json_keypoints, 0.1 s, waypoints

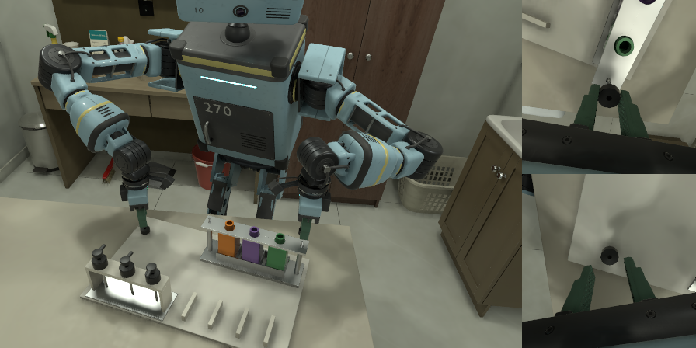R 429 -143 71, 0 0 -100, 83 56 0, 40. L 419 317 181, 0 0 -100, -98 -20 0, 26. Base. Camera 1082 388 807, -78 -23 -58, -32 95 6
{"right": {"points": [429.7, -142.8, 191.1, 404.6, -159.4, 71.2, 454.1, -126.1, 71.1]}, "left": {"points": [418.5, 316.8, 301.1, 396.5, 312.7, 181.0, 441.3, 321.7, 181.2]}, "base": [0.0, 0.0, 0.000]}

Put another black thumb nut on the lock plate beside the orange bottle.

{"right": {"points": [429.5, -142.6, 175.6, 404.5, -159.1, 55.6, 454.3, -126.1, 55.6]}, "left": {"points": [419.3, 315.7, 300.7, 409.9, 314.4, 180.6, 429.6, 318.2, 180.7]}, "base": [-0.1, 0.0, 0.000]}
